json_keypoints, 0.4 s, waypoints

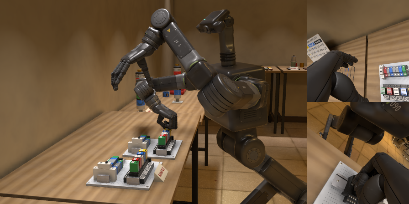R 270 -97 60, 0 1 -100, -90 44 1, 0, tips 21 44 80, 17 47 124, 6 43 75, -10 40 66, -22 39 60. L 487 233 337, 0 0 -100, -100 0 0, 96, tips 15 12 123, 21 -106 124, 4 -106 125, -13 -107 122, -28 -104 102. Base. Camera 688 1307 502, -24 -95 -20, -97 25 -3
{"right": {"points": [270.3, -98.2, 179.9, 278.7, -101.0, 59.8, 260.8, -92.2, 60.0], "thumb": [21.2, 44.3, 80.1], "index": [17.4, 46.6, 124.1], "middle": [6.2, 42.6, 74.6], "ring": [-9.7, 39.9, 66.4], "little": [-22.1, 38.7, 59.8]}, "left": {"points": [486.8, 233.0, 456.8, 428.7, 232.6, 336.8, 544.7, 232.7, 336.8], "thumb": [15.1, 12.0, 123.1], "index": [21.1, -105.7, 124.2], "middle": [4.0, -106.2, 125.3], "ring": [-12.5, -106.9, 121.5], "little": [-28.1, -104.4, 102.2]}, "base": [0.0, 0.0, 0.000]}

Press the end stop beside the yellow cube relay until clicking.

{"right": {"points": [272.3, -97.8, 174.8, 281.1, -103.7, 54.8, 263.2, -94.8, 54.7], "thumb": [21.7, 44.9, 80.5], "index": [17.1, 47.0, 124.6], "middle": [6.2, 44.6, 79.1], "ring": [-9.8, 39.6, 66.8], "little": [-21.9, 38.3, 59.9]}, "left": {"points": [486.4, 233.2, 456.8, 428.5, 232.8, 336.7, 544.5, 232.9, 336.8]}, "base": [0.0, 0.1, 0.000]}
